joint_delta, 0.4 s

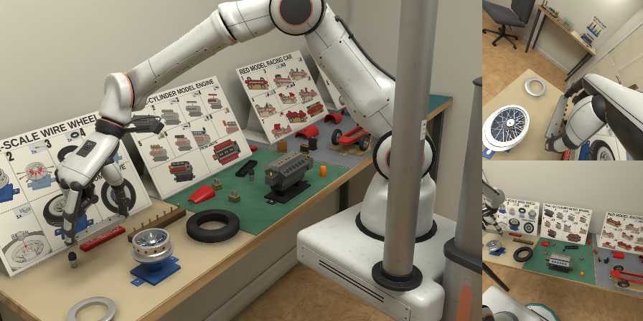R joints -43 30 90 29 57 -103, 442 524 123, 1 0 -100, -23 97 0, 81, tips 21 -1 177, 21 137 178, 9 64 89, -14 60 80, -31 59 72. Torso joints 527. Base. Camera -509 821 641, 75 -54 -38, -60 -80 -5

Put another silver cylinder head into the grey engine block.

R502499500499503499485t501527501i501473502m500500500r500501500l500500499 B499492500
